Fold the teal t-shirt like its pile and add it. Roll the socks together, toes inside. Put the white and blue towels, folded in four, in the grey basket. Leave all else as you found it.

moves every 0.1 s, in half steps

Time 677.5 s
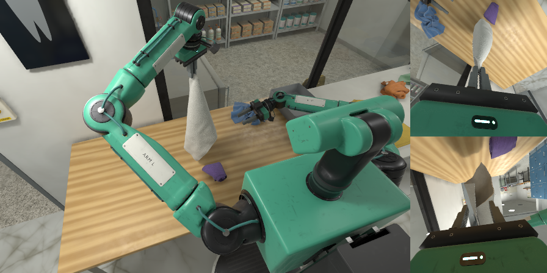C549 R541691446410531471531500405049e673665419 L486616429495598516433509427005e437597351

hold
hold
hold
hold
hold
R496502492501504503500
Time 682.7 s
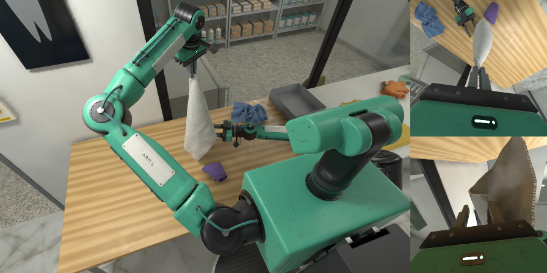C549 R498705443401505513487500401046e644695417 L485616429495598517433509427005e437597351

hold
hold
hold
hold
hold
hold
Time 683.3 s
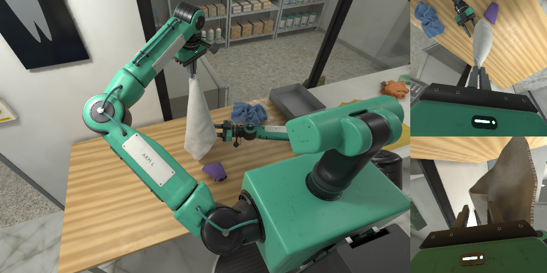C549 R498705443401505513487500401046e644695417 L485616429495598517433509427005e437597351

hold
hold
hold
hold
hold
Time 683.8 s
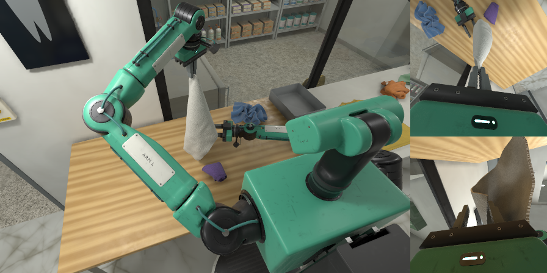C549 R498705443401505513487500401046e644695417 L485616429495598517433509427005e437597351

hold
R497500495
R494502494
R494504494
R494504494500498500500
R494504494
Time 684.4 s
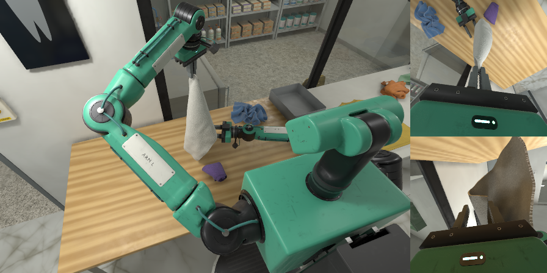C549 R497706442401505512488500401046e643696417 L485616429495598517433509427005e437597351

R494504494
R494502494
R494502494
hold
hold
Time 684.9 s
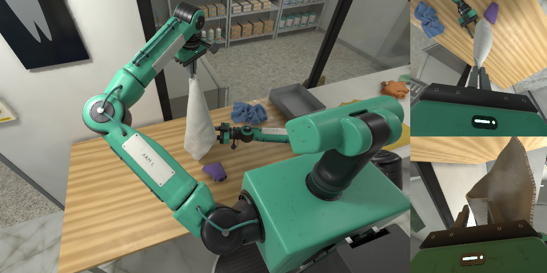C549 R495708441401505512488500401046e641697416 L485616429495598517433509427005e437597351

hold
R501498498
hold
hold
hold
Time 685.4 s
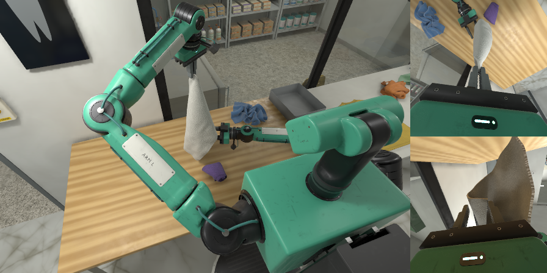C549 R495708441401505512488500401046e641697416 L485616429495598517433509427005e437597351

hold
hold
R506500495500500500504
R509502492500500500508
R511502493
R509500492500500500504
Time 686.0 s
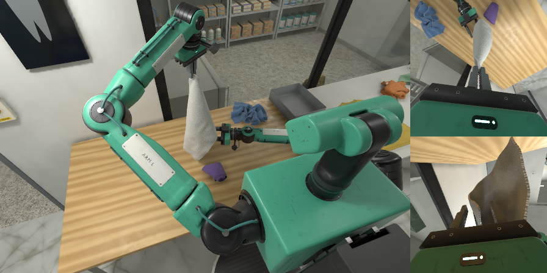C549 R496709440401505512488500401059e642698416 L485616429495598517433509427005e437597351

R509500492
R509502492500502500504
R509502492
R509502492
R502500494
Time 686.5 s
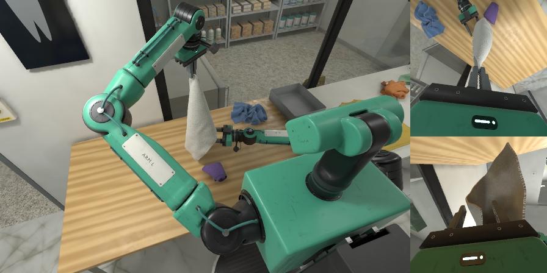C549 R498710439401505513487500401062e644698415 L485616429495598517433509427005e437597351

R495498496
R488498498
R485500500
R481500500
R479500500
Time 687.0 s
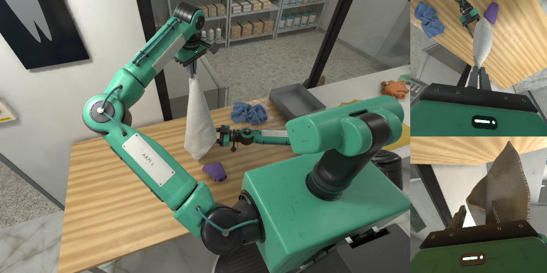C549 R494710439401505513487500401062e641699415 L485616429495598517433509426005e437597351

R479500500
R483500501
R489498501
R492498498
hold
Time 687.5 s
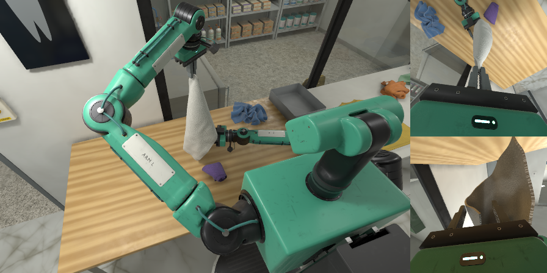C549 R490710439401505513487500401062e636699416 L485616429495598517433509427005e437597351

R501498498
hold
hold
hold
hold
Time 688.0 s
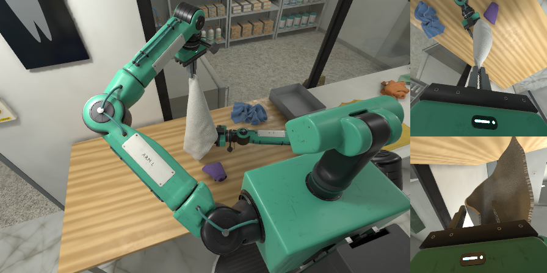C549 R490710439401505513487500401062e636699416 L485616429495598517433509427005e437597351

hold
hold
hold
hold
hold
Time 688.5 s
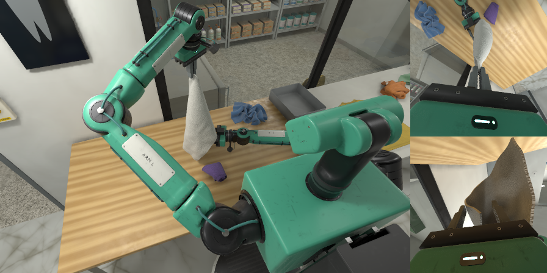C549 R490710439401505513487500401062e636699416 L485616429495598517433509427005e437597351

hold
R501498498500500500491
hold
hold
hold
R503498499500500500491
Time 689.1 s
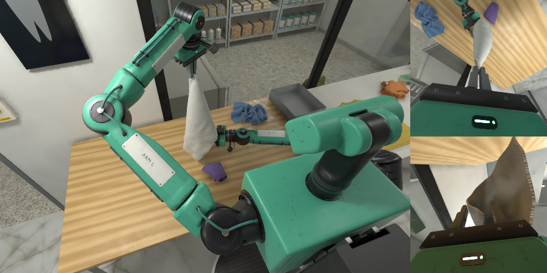C549 R490710439401505513487500401053e636699416 L485616429495598517433509427005e437597351

hold
R503498499500500500491
hold
R501498496500500500490
R501500496
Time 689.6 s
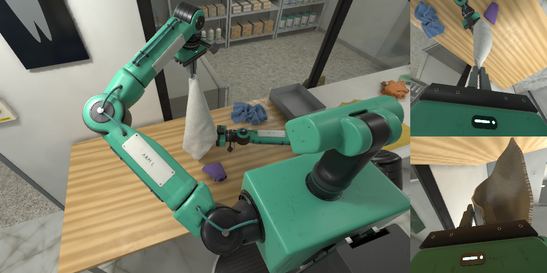C549 R490710439401506513487500401026e636699416 L485616429495598517433509427005e437597351

hold
R503498499500498500490
R503498499500498500490
hold
R501498498
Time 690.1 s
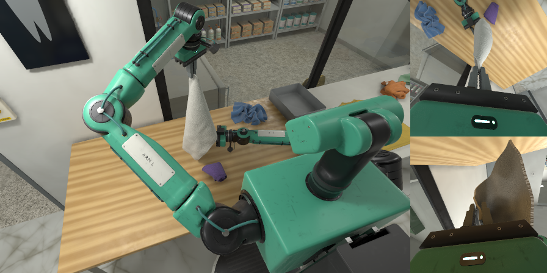C549 R490711439401506512488500401015e636699416 L485616429495598517433509427005e437597351

R501498498499500502494
hold
R503498499500500500494
hold
hold
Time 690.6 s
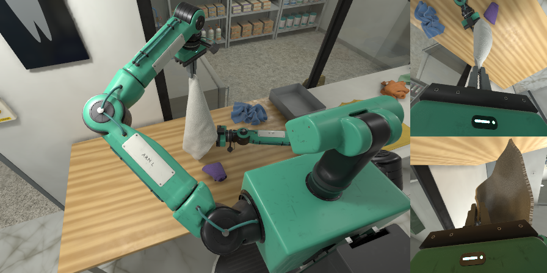C549 R490711439401505512488499401009e636700415 L485616429495598517433509427005e437597351

R501498498500500500495
hold
hold
hold
hold
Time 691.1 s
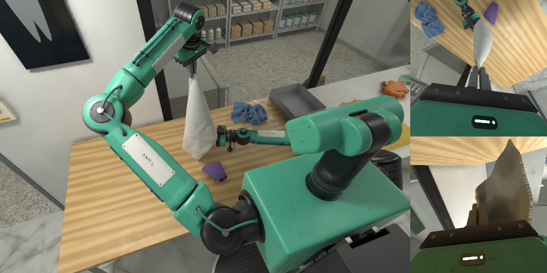C549 R490711439401505512488499401004e636700415 L485616429495598517433509427005e437597351

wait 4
R503498497
R513496500501500496500 L501498496503504499500
R524494503502500494500 L501498496503508497500
R536488507503498490500 L501498496506510495500
R547484511504498487500 L503498499508514496500
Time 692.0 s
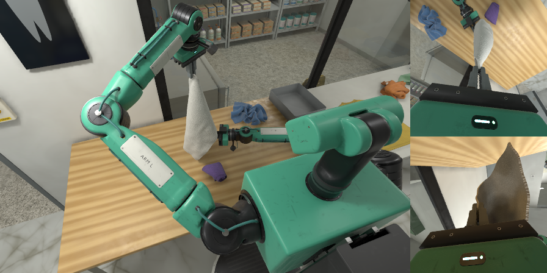C549 R494710440401509512488501401004e641693419 L485616429498598519430512430005e435598350

R558478514504498482500 L503498499508518494500
R565476514505496478500 L501498498509520492500
R566472517505496478500 L499496496511522491500
R566468517505496478500 L499498496511522491500
R567464515507496479500 L499498496511522493500e483516486
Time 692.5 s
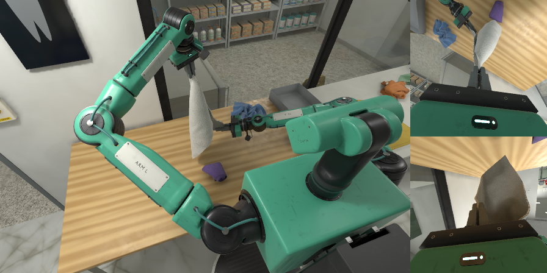C549 R511703445404527510492507401004e653661429 L485616429509596527419523446005e430603346

R565462514507496477500 L501498496511522493500
R563460514505496477500 L501496496511522491500
R560456515505496477500 L499498497511522491500
R556454514505496478500 L497498497509520490500
R555452511505496478500 L499496497511522491500
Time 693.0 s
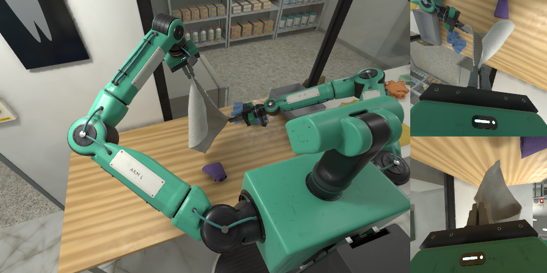C549 R528692449411545509497514401004e660627427 L485616429522592533412534467005e425609343

R555450511505496477500 L501498498511522493500
R553448511505496477500 L501498496511522493500
R551448510507496477500e495400463 L500500494511524491500
R552450508507496477500 L500502494511524491500
R553450506506496475500 L500510494511524491500
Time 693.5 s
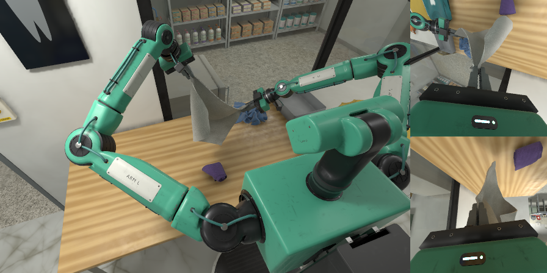C549 R543678453422562509504519402004e662598416 L484617428537586536410543491005e421615340

R554452502506494475500 L501516492512524489500e483534486
R552452502506494475500e498438460 L501522490512526489500e484534484
R548452501506496475500e503454463 L504524489513526492500
R546454502507496473500e508468469 L503524490513524492500
R544454501506496475500e512478476 L501524490512524489500
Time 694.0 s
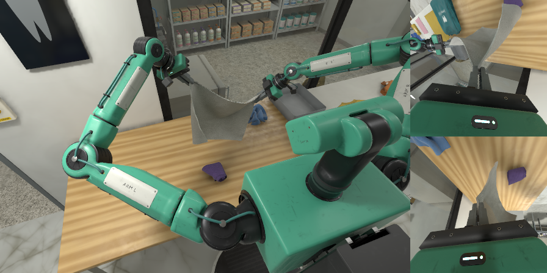C549 R557666453439579511513523403004e663582404 L484623426553578535415550517005e417625336

R540452500506496475500e512486481 L501528490512526489500
R536452499508494475500e511492487 L502530492511526491500
R534452498508494475500e509496490 L502530492511526491500
R531450495506496475500e508500496 L503530490511524491500
R525456495505496478500e502502501 L503528490511522491500
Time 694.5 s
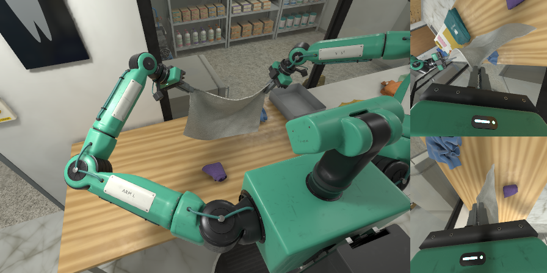C549 R567653454459590514522525406004e667579400 L485631424567569528427554542005e414635333

R518464495504496482500e497502503 L502522492511520493500e506570521
R514472496504498487500e496502505 L502516494508514496500e517594539
R509480499503498490500e494502505 L499516497503510497500e521586538
R505488497502498494500e494502505 Le516550524
L501500496501502498500
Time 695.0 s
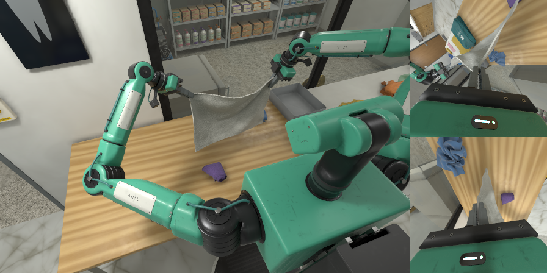C549 R570646453469594516527524407004e668579399 L485636424573564523435554553005e417653339

R502498494500500500500
R503498497
hold
hold
L504498499
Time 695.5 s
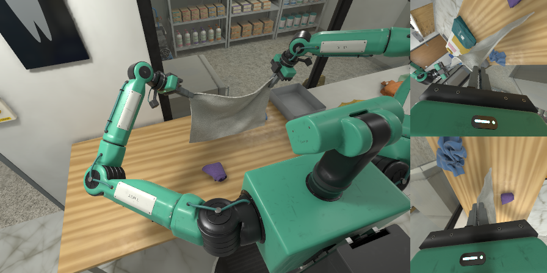C549 R570646453469594516527524407004e668579399 L485636423573564523436555554005e417653338

R503500499 L504498499
hold
hold
hold
R501498498
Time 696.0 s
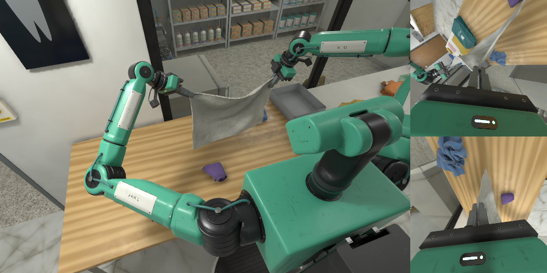C549 R570646453469594516527524407004e668579399 L485636424573564523436555554005e417653339

hold
hold
hold
hold
hold
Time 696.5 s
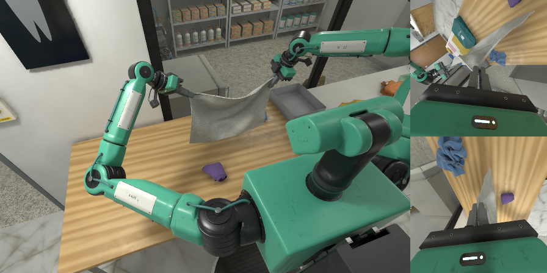C549 R570646453469594516527524407004e668579400 L485636424573564523436555554005e417653339

hold
hold
hold
hold
hold
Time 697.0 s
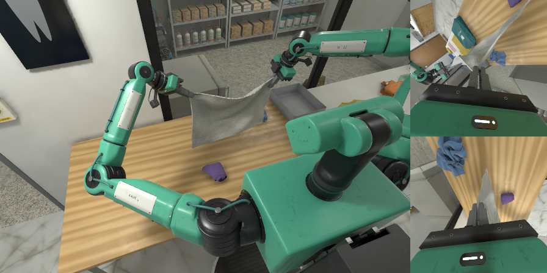C549 R570646453469594516527524407004e668579400 L485636424573564523436555554005e417653339

hold
hold
hold
hold
hold
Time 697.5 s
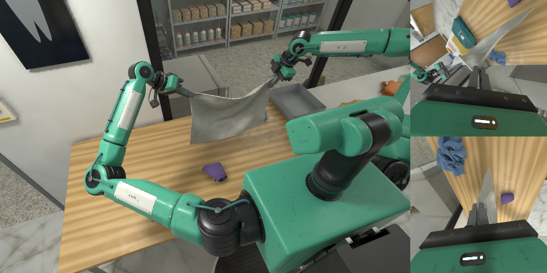C549 R570646453469594516527524407004e668579400 L485636424573564523436555554005e417653339

hold
hold
hold
hold
hold
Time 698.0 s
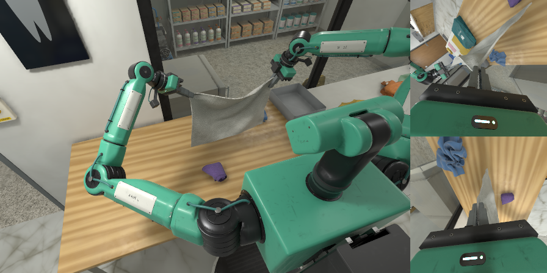C549 R570646453469594516527524407004e668579400 L485636424573564523436555554005e417653339

hold
hold
hold
hold
hold
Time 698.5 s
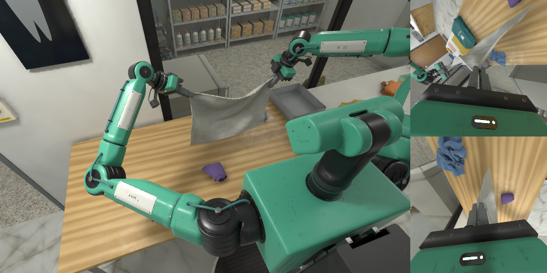C549 R570646453469594516527524407004e668579400 L485636424573564523436555554005e417653339

hold
hold
hold
hold
hold
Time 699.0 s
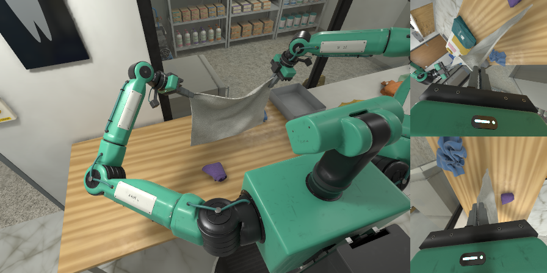C549 R570646453469594516527524407004e668579400 L485636424573564523436555554005e417653339

hold
hold
hold
hold
hold
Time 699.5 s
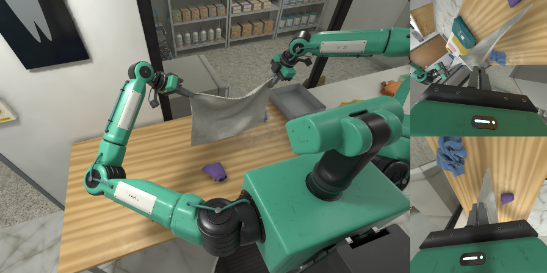C549 R570646453469594516527524407004e668579400 L485636424573564523436555554005e417653339

hold
hold
hold
hold
hold
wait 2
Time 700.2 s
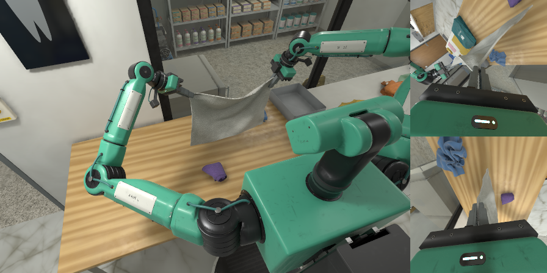C549 R570646453469594516527524407004e668579400 L485636424573564523436555554005e417653339

hold
hold
hold
hold
B500504500
B500512500
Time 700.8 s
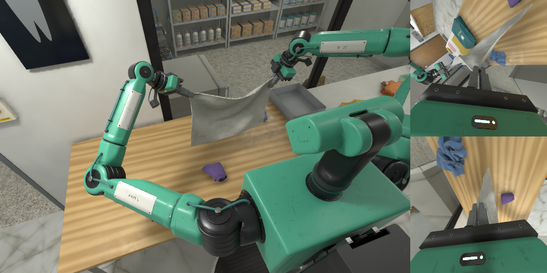C549 R570646453469594516527524407004e667579399 L485636424573564523436554554005e416653339

B500521500
B500529500
B500538500
B500546500
B501551499
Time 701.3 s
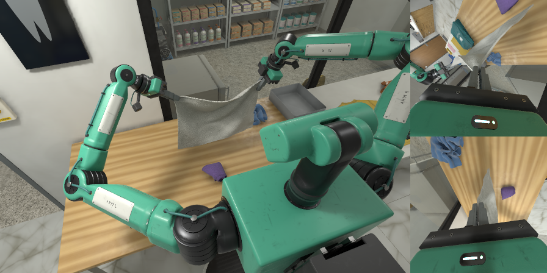C549 R553646448469594516527524407004e650579394 L468636418573564523436554554005e400653333

B501556500
B500561500
B500565500
B500568499
B500569500
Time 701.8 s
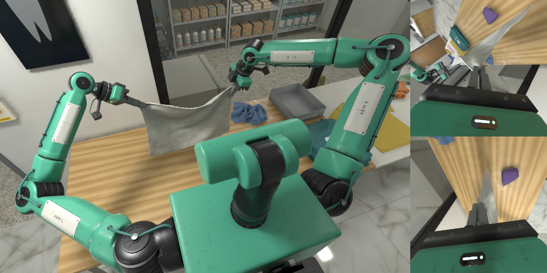C549 R524646439469594516527524407004e618579384 L439636409573564523436554554005e367653324

B500569500
B501568500
B501566499
B500562500
B500557500
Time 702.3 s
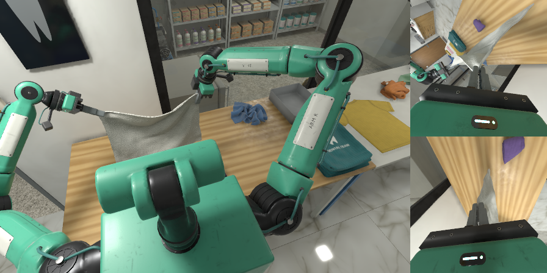C549 R485646427470594516526524407004e583579373 L400636398574564523436555554005e332653313

B500550500
B500545500
B500538500
B501529500
B500520500
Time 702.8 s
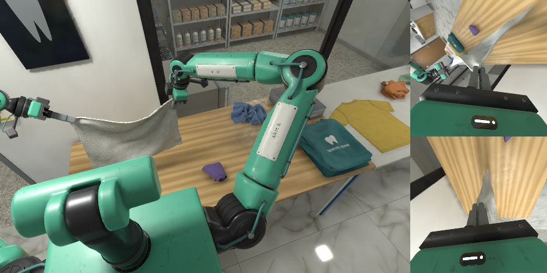C549 R463646420470594516526524407004e561579366 L378636391574564523436555554005e310653306

B500512500
hold
hold
hold
hold
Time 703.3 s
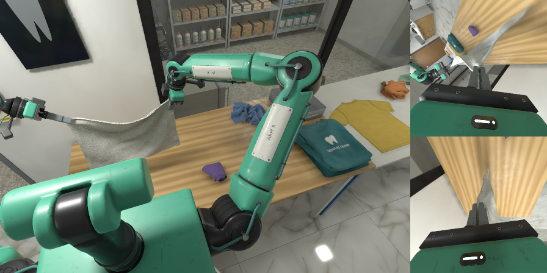C549 R461646420469594516526524407004e559579365 L376636390573564523436554554005e308653305

hold
hold
hold
hold
hold
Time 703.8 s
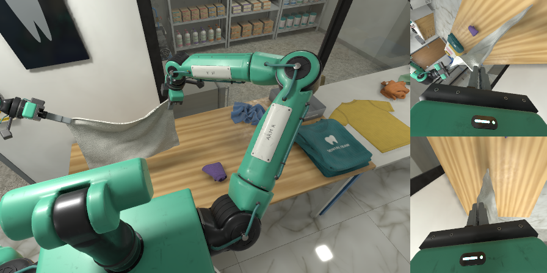C549 R460646419469594516526524407004e558579365 L375636390574564523436555554005e308653305

hold
hold
hold
hold
hold
hold
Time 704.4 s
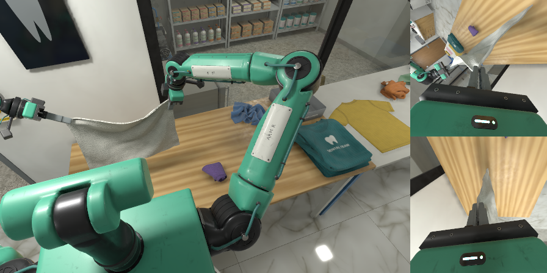C549 R461646419469594516526524407004e558579365 L376636390574564523436555554005e308653305

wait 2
R502504501 L500504500498498499500
R501512503e498518518 L499514502496496499500
R502522507499500497500e502532528 L496524505492494498500
R503528509e501538532 L496530507490492497500
R503536509499500497500e501540532 L495536509489490496500
